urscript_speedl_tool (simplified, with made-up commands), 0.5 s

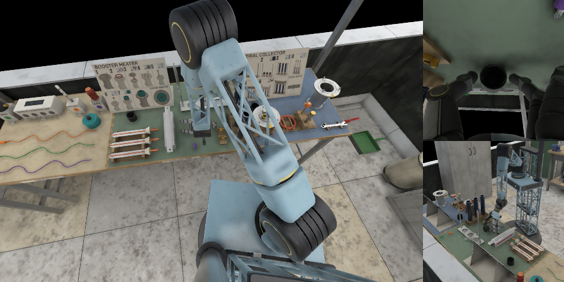R -56 901 597, -5 79 61, -100 0 -7, 66, tips 0 -46 176, 30 122 159, 0 44 178, -30 123 158. Camera 1687, 0 88 47, 100 0 0

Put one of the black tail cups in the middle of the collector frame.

speedl(in_tool([0.000, 0.000, 0.000, 0.00, 0.00, 0.00]), a=5)
rq_move(161)
set_thumb([0.000, 0.005, 0.000])
set_index([0.000, 0.000, 0.000])
set_middle([0.000, -0.005, 0.000])
set_ring([0.000, -0.002, 0.001])
